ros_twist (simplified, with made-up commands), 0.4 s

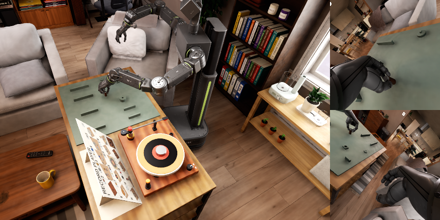R 523 -284 181, 0 0 -100, 94 34 0, 31, tips 13 18 105, 20 61 105, 6 61 106, -8 34 56, -18 32 50. L 676 146 45, 0 0 -100, -98 22 0, 12, tips 13 -25 104, 20 -49 105, 5 -50 105, -8 -34 55, -18 -33 50. Base. Camera 556 1308 1067, -18 -66 -73, -98 20 6

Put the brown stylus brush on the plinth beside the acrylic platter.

right_twist: {linear: {x: 0.000, y: 0.000, z: 0.000}, angular: {x: 0.00, y: 0.00, z: 0.00}}
right_gripper: {position: 0.031}
right_thumb: {thumb_x: 0.000, thumb_y: 0.000, thumb_z: 0.000}
right_index: {index_x: 0.000, index_y: 0.000, index_z: 0.000}
right_middle: {middle_x: 0.000, middle_y: 0.000, middle_z: 0.000}
right_ring: {ring_x: 0.000, ring_y: 0.000, ring_z: 0.000}
right_little: {little_x: 0.000, little_y: 0.000, little_z: 0.000}
left_twist: {linear: {x: 0.000, y: 0.000, z: 0.000}, angular: {x: 0.00, y: 0.00, z: 0.00}}
left_gripper: {position: 0.000}
left_thumb: {thumb_x: 0.002, thumb_y: -0.013, thumb_z: -0.002}
left_index: {index_x: -0.002, index_y: 0.005, index_z: 0.000}
left_middle: {middle_x: 0.000, middle_y: 0.006, middle_z: -0.001}
left_ring: {ring_x: 0.000, ring_y: 0.000, ring_z: -0.008}
left_little: {little_x: 0.001, little_y: 0.001, little_z: -0.006}
cmd_vel: {linear: {x: 0.000, y: 0.000}, angular: {z: 0.000}}
